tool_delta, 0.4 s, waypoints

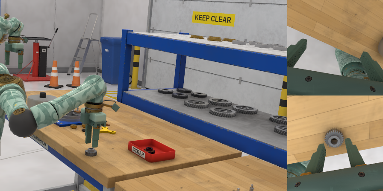R -152 487 1480, 0 100 0, 59 0 -81, 40. L -682 338 2258, -1 100 0, 77 1 -64, 110. Base. Camera 537, 2 19 98, 100 -9 0

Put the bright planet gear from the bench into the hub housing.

R496498502501499500500 L500500500 B500500500
